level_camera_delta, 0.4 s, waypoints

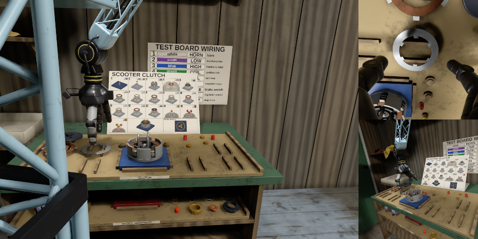R -286 321 901, 1 100 -2, -12 2 99, 105, tips 0 -66 176, 30 125 157, 0 62 178, -30 124 157. Camera 405, 1 28 96, 100 -4 0

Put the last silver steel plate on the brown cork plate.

R500502494500500500507t500497499i500499500m500503500r500500500
